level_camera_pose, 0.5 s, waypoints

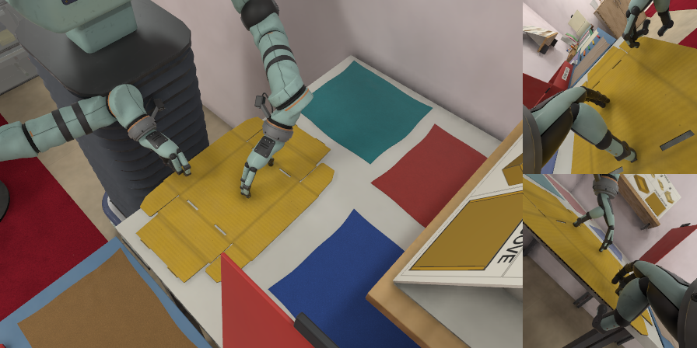R -195 775 560, 25 94 -25, 68 -35 -65, 28, tips 13 12 90, 13 67 92, 5 37 63. L -16 768 540, -1 100 -2, 58 2 81, 81, tips 13 10 103, 18 -89 104, 3 -90 105. Base. Camera 780, -1 81 58, 100 1 0
R451694390525594475568465435028t500500500i500500500m500500500 L496692385499600498558502581081t500500500i500500500m500500500 B500500500

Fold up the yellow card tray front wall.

R452696390525594475568465435028i500499500 L496693385500600500558501581080t500496501m500500502
